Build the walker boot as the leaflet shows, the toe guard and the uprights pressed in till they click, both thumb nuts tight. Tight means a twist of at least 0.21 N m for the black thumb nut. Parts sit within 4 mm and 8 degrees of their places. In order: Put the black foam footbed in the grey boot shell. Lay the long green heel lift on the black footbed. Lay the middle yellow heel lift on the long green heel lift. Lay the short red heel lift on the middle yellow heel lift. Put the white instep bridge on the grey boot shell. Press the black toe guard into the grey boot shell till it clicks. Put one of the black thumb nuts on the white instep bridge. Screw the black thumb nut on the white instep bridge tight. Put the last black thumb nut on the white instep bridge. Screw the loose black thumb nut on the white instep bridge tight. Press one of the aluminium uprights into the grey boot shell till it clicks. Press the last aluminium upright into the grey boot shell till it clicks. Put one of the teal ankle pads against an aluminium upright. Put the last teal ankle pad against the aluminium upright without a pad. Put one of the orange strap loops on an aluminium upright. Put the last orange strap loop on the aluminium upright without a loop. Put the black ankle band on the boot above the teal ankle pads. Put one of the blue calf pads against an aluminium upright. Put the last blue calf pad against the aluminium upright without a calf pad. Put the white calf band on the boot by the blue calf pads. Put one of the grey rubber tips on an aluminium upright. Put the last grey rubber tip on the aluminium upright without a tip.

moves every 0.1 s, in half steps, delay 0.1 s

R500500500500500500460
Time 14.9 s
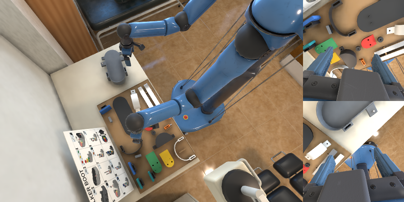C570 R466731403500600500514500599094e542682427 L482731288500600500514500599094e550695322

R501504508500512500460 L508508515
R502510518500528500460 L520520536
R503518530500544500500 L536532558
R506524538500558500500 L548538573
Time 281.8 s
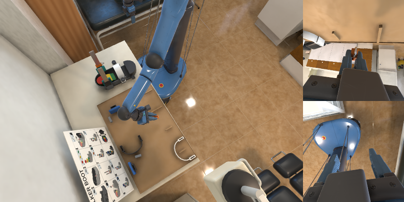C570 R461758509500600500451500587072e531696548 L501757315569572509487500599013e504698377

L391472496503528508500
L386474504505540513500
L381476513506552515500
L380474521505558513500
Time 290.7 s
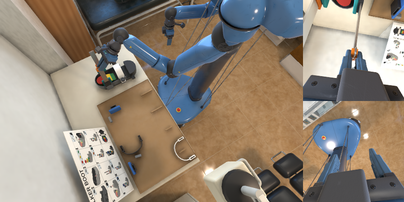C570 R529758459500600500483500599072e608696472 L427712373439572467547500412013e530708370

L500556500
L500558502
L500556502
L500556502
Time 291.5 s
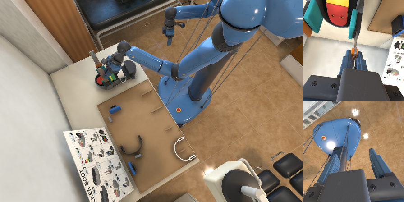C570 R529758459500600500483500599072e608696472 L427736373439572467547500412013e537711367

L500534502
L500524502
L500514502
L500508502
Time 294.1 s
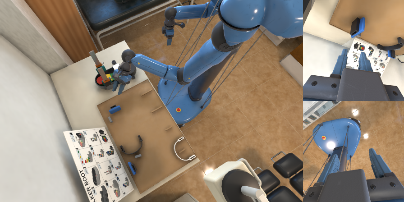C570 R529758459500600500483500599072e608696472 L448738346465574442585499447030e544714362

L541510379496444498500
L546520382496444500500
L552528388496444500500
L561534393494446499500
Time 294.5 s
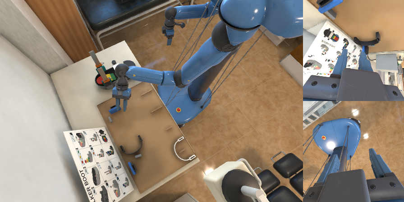C570 R529758459500600500483500599072e608696472 L456740319492573432599498487030e539713357

L567534396492446499500
L568536404492448501500
L568540416492454501500
L558550438492464499500
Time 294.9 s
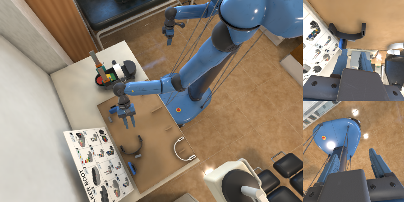C570 R529758459500600500483500599072e608696472 L471748296521570432596499528030e537712351

L542558457494474499500
L524556475496486500500
L509544491498494500500
L502528500
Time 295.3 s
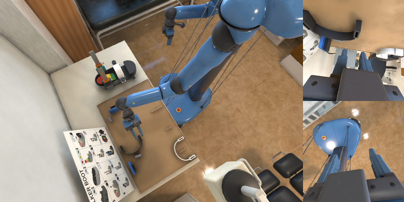C570 R529758459500600500483500599072e608696472 L480760286535567434588500547030e536711347

hold
hold
hold
hold
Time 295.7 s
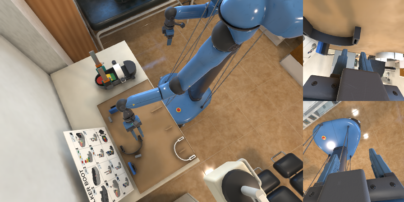C570 R529758459500600500483500599072e608696472 L480764286536567434588500548030e535711346

L500524500
L500546500502498500500
L500552500
L498546500500498500500
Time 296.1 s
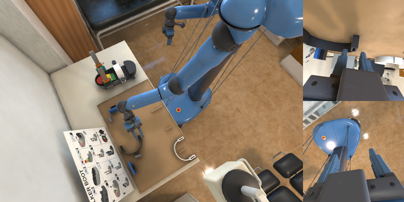C570 R529758459500600500483500599072e608696472 L481770286536567435587500549030e534710346

L500532500
L500514500
hold
L500502500
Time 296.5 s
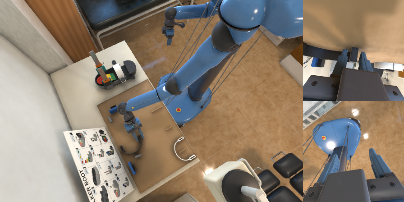C570 R529758459500600500483500599072e608696472 L480776286537567435587500549030e530708345

L500500500500500500470
hold
hold
hold
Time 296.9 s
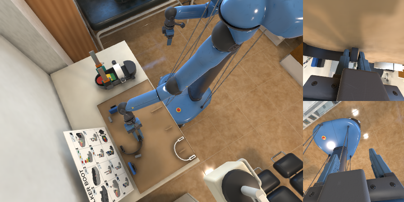C570 R529758459500600500483500599072e608696472 L480776286537567435587500549015e530708345

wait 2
L500498500
L500486500
L500472500
L500458500
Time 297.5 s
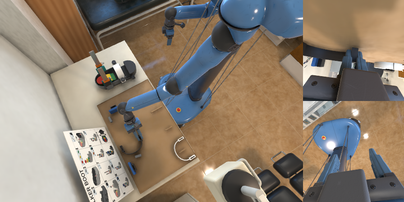C570 R529758459500600500483500599072e608696472 L480775286537567435587500549013e531709345

L500450500500500500500
L502458500
L502470500
L500484500
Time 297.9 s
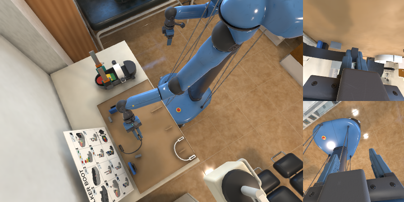C570 R529758459500600500483500599072e608696472 L481766286537567436587500549013e534710346

hold
hold
L487478509498502502500
L474454519498504504500
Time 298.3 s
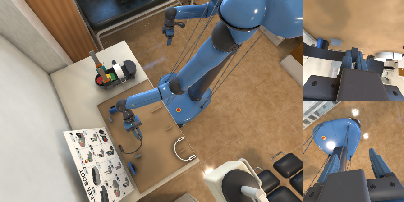C570 R529758459500600500483500599072e608696472 L481764286537567436587499549013e534710346

L465438528496506504500
L459428533497508506500
L453420535497508506500
L454418537497508506500
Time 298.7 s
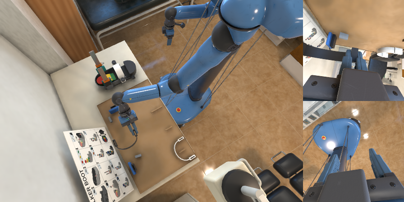C570 R529758459500600500483500599072e608696472 L473751291531567433589504545013e533710348

L452420537497508506500
L450420540496512504500
L445430548500522502500
L438442557504534502500
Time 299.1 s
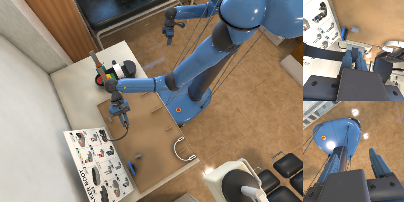C570 R529758459500600500483500599072e608696472 L462733300523567429592509538013e527708351

L429454570506546499500
L422462583508558497500
L423466591508566495500
L428468598505570493500
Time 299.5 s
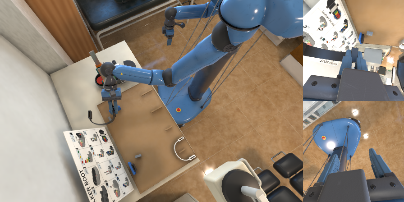C570 R529758459500600500483500599072e608696472 L447722315498570429600507505013e524706357

L433466606502570496500
L439462611500570498500
L446458614498568498500
L454456616496566500500
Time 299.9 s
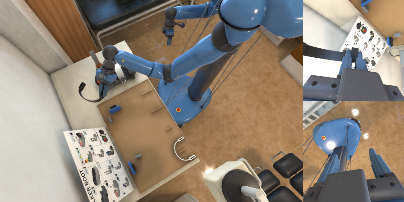C570 R529758459500600500483500599072e608696472 L432714339465572440588503453013e524706363

L462456613492562503500
L469458604492558505500
L480466579494544505500
L489478549496526504500
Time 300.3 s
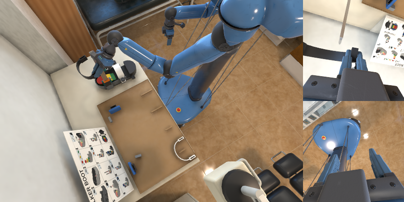C570 R529758459500600500483500599072e608696472 L423705363440569459557500418013e524705369

L494490523498512502500
L499498506
hold
hold
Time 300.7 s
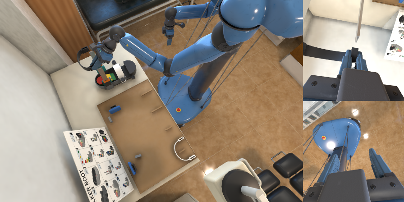C570 R529758459500600500483500599072e608696472 L421702370434567465546499411013e525705370

L513504505
L525510511
L528510513
L521508512
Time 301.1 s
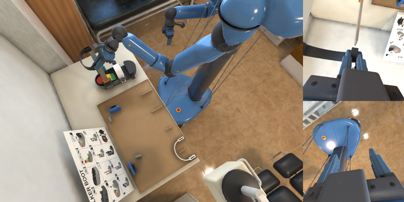C570 R529758459500600500483500599072e608696472 L425703372434567465546499411013e527706370

L513504507
hold
hold
hold
